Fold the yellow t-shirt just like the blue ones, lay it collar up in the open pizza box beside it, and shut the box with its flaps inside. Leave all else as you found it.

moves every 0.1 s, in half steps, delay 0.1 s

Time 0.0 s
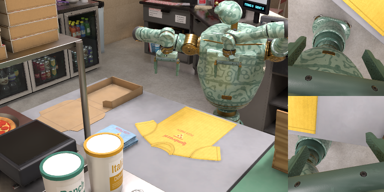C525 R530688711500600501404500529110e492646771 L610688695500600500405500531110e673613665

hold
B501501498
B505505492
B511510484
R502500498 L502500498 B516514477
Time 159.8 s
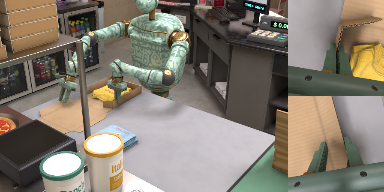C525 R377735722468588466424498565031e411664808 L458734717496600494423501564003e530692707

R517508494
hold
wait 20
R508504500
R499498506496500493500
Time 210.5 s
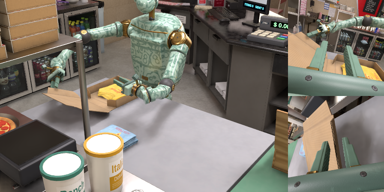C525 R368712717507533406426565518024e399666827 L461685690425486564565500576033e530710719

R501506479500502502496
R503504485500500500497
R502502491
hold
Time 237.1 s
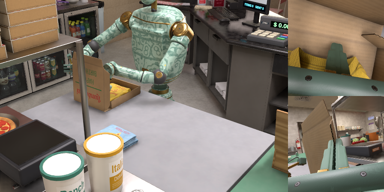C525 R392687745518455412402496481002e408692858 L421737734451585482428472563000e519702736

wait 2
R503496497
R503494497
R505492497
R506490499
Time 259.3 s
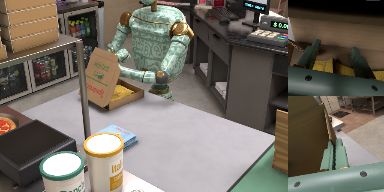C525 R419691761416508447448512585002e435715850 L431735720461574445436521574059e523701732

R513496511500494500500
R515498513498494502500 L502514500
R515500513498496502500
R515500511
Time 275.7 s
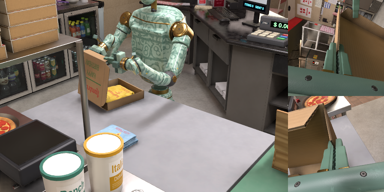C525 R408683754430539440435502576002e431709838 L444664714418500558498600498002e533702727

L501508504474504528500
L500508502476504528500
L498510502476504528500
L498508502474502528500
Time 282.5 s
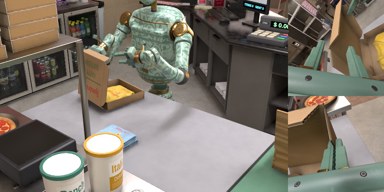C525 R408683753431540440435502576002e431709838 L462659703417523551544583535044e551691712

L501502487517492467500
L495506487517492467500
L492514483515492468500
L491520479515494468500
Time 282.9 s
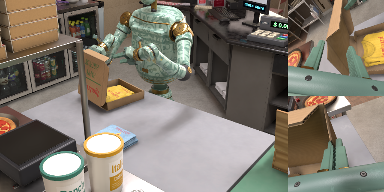C525 R408683753431540440435502576002e431709838 L461661699421536550560565547044e552683708

L489526478515494468500
L485530477515494468500
L481534478515496468500
L479536478515496468500
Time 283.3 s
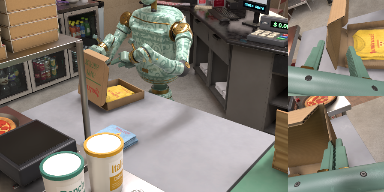C525 R408683753431540440435502576002e431709838 L458667694430548552571542556044e547675705

L479536480514496470500
L482532482511496475500
L485522487506498482500
L490512494504498489500
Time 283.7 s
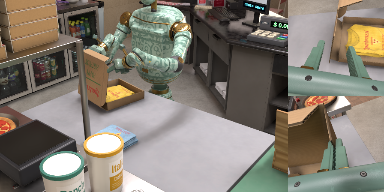C525 R408683753431540440435502576002e431710838 L454674690438556556576524561044e539669704

L498504498
hold
hold
hold
L490512510490498490500
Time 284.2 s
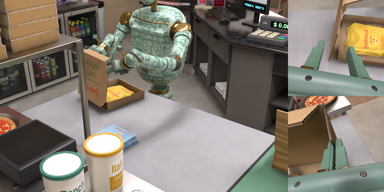C525 R408683753431540440435502576002e431709838 L453675690439557555576522561044e538669704

L478524519482496484492
L473528525485496489500
L475530524493498495492
L478528521500500498492
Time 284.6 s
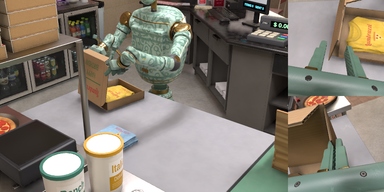C525 R408683754431540440435502576002e431709838 L449680694443566549576521561031e536670706

L480522519500500500492
L485518516
L490512510500500502495
L497504505
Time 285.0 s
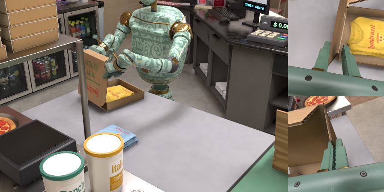C525 R408683753431540440435502576002e431709838 L445685697443566548576521561018e534673707

L500500502500500500500
hold
L500498502500500500493
hold
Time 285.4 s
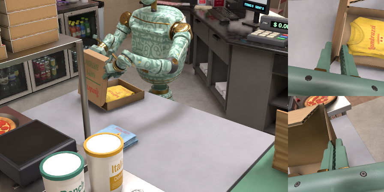C525 R408683753431540440435502576002e431709838 L445685698443566549576521561011e534673707

L500498500500500500496
hold
L500498502500500500497
hold
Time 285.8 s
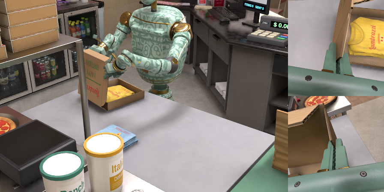C525 R408683753431540440435502576002e431709838 L444685697443566549576521561003e534673707

hold
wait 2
L502500502500496502500
L505500503500490502500
L505500505501478504500
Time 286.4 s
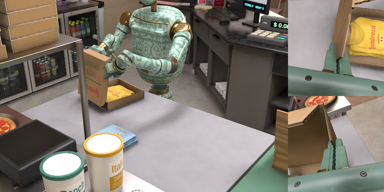C525 R408683753431539440435502576002e431709838 L445685698442566548575521563002e536674707

R502500502498502498500 L507502505503470505500e542540505
L508502506503466505500
R502498502498502498500 L508502508504464507500
L506502509504464507500
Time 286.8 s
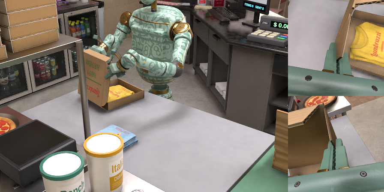C525 R408683753430539440436502577002e431710838 L446685699431562536559521578002e545682708

R502500502496502499500 L506502507502462508500
R502500502 L506502507502462508500
L506502509504462507500
R502498502498500498500 L506500509504462507500
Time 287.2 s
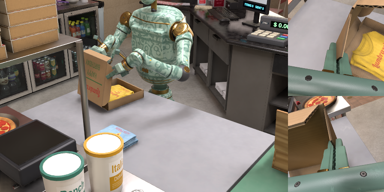C525 R409684754429537440436503577002e431710839 L447686701420558518536520591002e554688710

L504502509504462507500
R502500502498502498500 L504502509504462507500
L504502509503462505500e508530519
R502500502498500498500 L502502508501464506500
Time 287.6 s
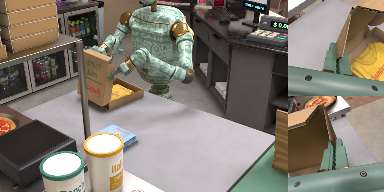C525 R409684754428536441437504578002e431710839 L449686703415553498509518598002e558693713

R502498502498500498500 L502504508502464508500
R502498502498500498500 L502502510504462507500
R504498501498500498500 L502502510503462505500
R502500502498500498500 L500502510503464505500
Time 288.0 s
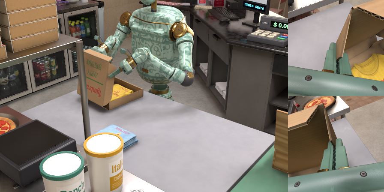C525 R409684754428535441438504578002e431710839 L450686704416549478482513597002e556699718

R502500502498500498500 L500504510503464505500
L498504511504464507500
R504498499498500498500 L498504509502462508500
R504500499 L498502511501464506500
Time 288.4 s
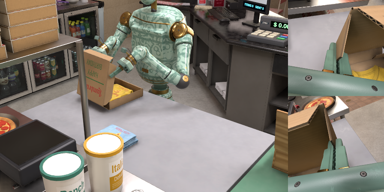C525 R409684754427535442439504579002e432711839 L450687706422546458456507590002e549706725

R504500499498498498500 L498502511503464505500
R504500501498498498500 L498504511503464505500
R506500501 L498502511503464505500
R506500499498498498500 L498502511503468505500
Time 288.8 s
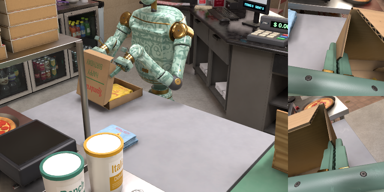C525 R409684754426533442440505580002e432711840 L450687708433544440434501575002e539712736

L498502509501472504500
R506500499498498498500 L497502507500482502500
L497502507500490500500
L497504505500494500500
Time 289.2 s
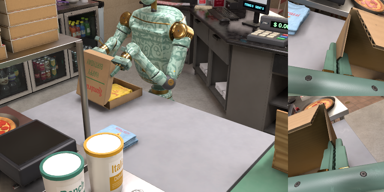C525 R409684754426533442440506580002e432711840 L450687709443543430422496562002e533713742

hold
hold
hold
R509498502498498498500 L499502506496502499500
R512500506494498501500e495500513 L503502512494502501500
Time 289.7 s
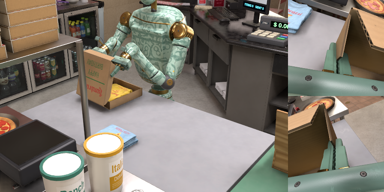C525 R409684754426533442440506580002e432711840 L450687709444543429420495560002e533714743

R519502512493498504500e493502524 L510504516491500504500
R524504517491496506500e497506531 L515506521489500507500
R527506521490496508500e500510535 L518508525489502507500
R530508522490498508500e502510534 L520510524487502507500
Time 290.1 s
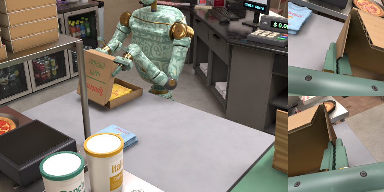C525 R412685758424526440439507579002e431712846 L453687712442537427421494561002e540716743

R530508522488498509500 L520510526487502507500
R530506522490496508500 L520508526489500507500
R527506521492496508500 L517508523491500506500
R524506515491498506500 L513510520491500504500
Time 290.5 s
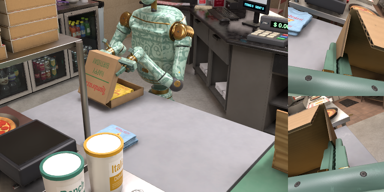C525 R417687763423516439439508579002e431714853 L458688717440527425421493561002e548717743

R519506510493498504500 L507508515493500504500
R513504505 L504506509
R509502502498496500500 L499506506498502498500
L497504505
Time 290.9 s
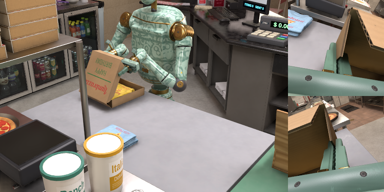C525 R419688765422512438439509579002e432715856 L460689719439522424421493561002e552718743

R506498499
hold
L497504505498500498500
R510500500496500499500 L499506506498498500500
R513504503494504499500 L502508510498494502500
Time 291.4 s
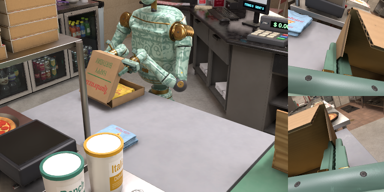C525 R419688765422511438439509579002e433715856 L461690719439522424421492561002e552718744

R515504503491506498500 L503508512499490504500
R515504503491508498500 L503506512499488506500
R515504503491508498500 L501508512499488506500
R517504502489508498500 L501506512499490506500
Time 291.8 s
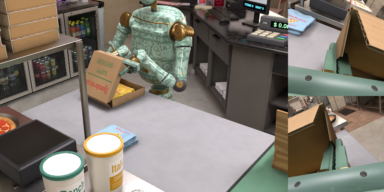C525 R421689766418508444445514583002e438717854 L462690721444519420417487555002e551720749

R517504504491508498500 L501506512499490504500
R515504505492504500500 L503508512499494504500
R513504505497496503500e490498510 L505510511496502501500e511500493
R513506505499488506500 L505510511493508495500e521494477
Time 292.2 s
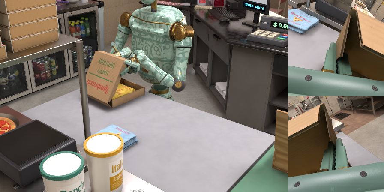C525 R423690768414505449451518585002e440719854 L463691722447516417415483550002e552721751

R512504506502484508500 L504508509490512494500
R510504508502482510500 L504508509488516492500
R510504508505482511500 L504508507488518492500
R510506508505482511500 L504508507488516492500
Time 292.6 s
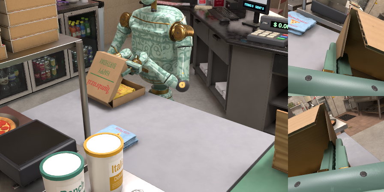C525 R424691770419501441442513580002e434716861 L465692724440512421420489559002e559719744

R510504506504484509500 L503508505490512494500
R507504505501488506500 L501508506493510495500
R506502501500492502500 L501506504
R506500499 L498504502497502497500
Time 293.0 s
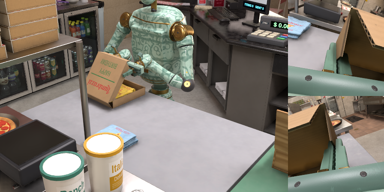C525 R425692771424498435435508576002e430713866 L466693724434509425425494565002e564716740

R506498499500496500500
hold
hold
R508502498496500499500 L497504507498496500500
R510502500491506498500 L500506508501492504500
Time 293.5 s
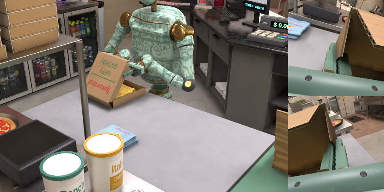C525 R425692771424498435435508576002e430714865 L466693724434509425424494565002e564717741

R515504501489508496500 L500508510502488508500
R515504501489510496500 L501508512504486509500
R515504501487510495500 L501508512504486509500
R515504503487510495500 L501508514502488508500
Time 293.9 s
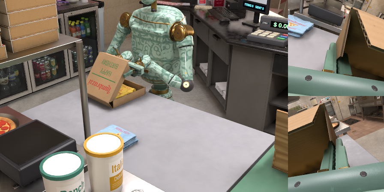C525 R427693772418496443443515581002e438718862 L467694726442506419419486557002e561720748

R517506502489508496500 L501510514502490508500
R517506502490504500500 L503510512499494506500
R515508505495496505500e492496510 L503510512494500501500
R512510508500488508500e472488523 L504512509491508496500
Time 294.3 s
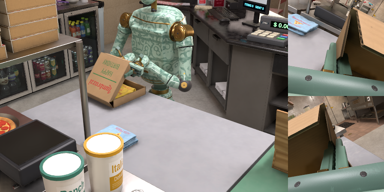C525 R429694773414493449449522583002e441720862 L469695728447503415417480552002e561722751

R510508508503484512500 L504512509488512494500
R512508506503484514500 L506512509486514493500e528482461
R510508508505484513500 L506512507484514493500
R510508508505484513500 L504512507486514493500
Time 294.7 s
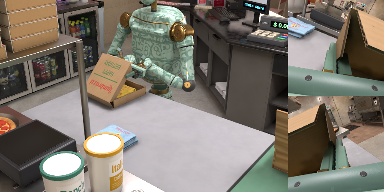C525 R430696775420487442441515579002e435716868 L470697729440498420421487560002e568718744

R510508506503486512500 L504510507487512495500
R510508506502488510500 L504510507489508496500
L501508506493504497500
hold
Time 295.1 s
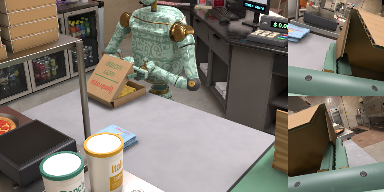C525 R431698777424483437435510575002e432714871 L472698730434493425425493566002e572715740

R506502499501494504500
hold
hold
L498506500498502498512
L498506502497504497516
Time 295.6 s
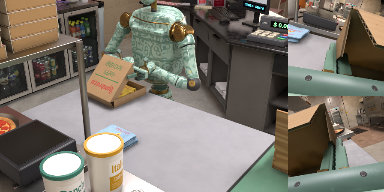C525 R431698777424483437435510575002e432714871 L472698730434493425425493566002e572715740

R506500499 L503508503500502492500
L508508508510500488500
L514516515517500484500
L515520519520502481500e503504512
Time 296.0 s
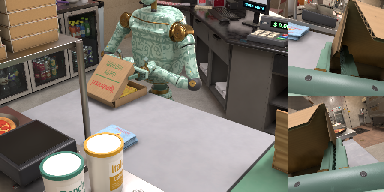C525 R432698777426482435433509574002e431713872 L473700732433501426426495567018e574716742

L511514512513502487500e490490484
L503504503505500495500e477476452
Le468468440
Le466466440
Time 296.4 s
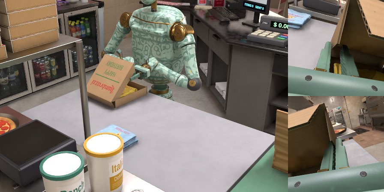C525 R432698777426482435433508574002e431713872 L474702734432512427426495568018e570712734

Le465466446
Le464464451
L502504502503500495497e472472465
L508518506513500487500
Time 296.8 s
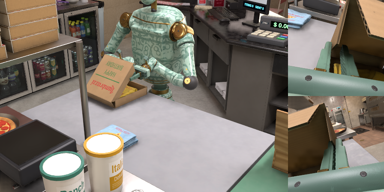C525 R432698777426482435433508574002e431713872 L474703734432512427426496568018e563705724

L508532510522500481497
L506536509526502478500e502508510
L502538508524502478500e499504506
L500538502522500479500e499504506
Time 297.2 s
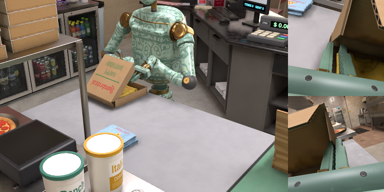C525 R432698777426482435433508574002e431713872 L476709735435532431426496568012e564706725

L498536498520500481500e499504504
L495532497517500484500
L495524495514500489500
L497516495509500494500
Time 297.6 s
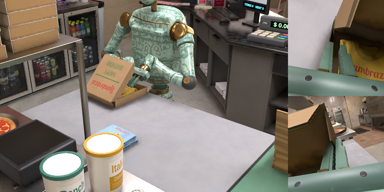C525 R432698777426482435433508574002e431713872 L475717735440549437426496567012e563707726

L497510497503500497500
hold
hold
hold
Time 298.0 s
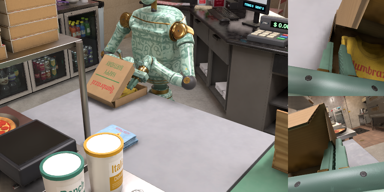C525 R432698777426482435433508574002e431713872 L474719734441552438426496567012e563707726

L508500492500504498500
L515504482502508498504
L522508469503516493500
L525508455502526491505
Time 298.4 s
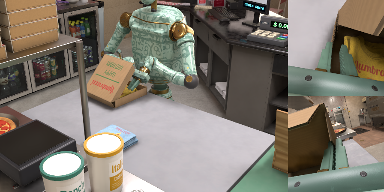C525 R432698777426482435433508574002e431713872 L477720731439554442430497572016e569701721

L520504452504532489500e564400437
L511502459503534487505e552404449
L504500464503534487500
L501498467503534487506
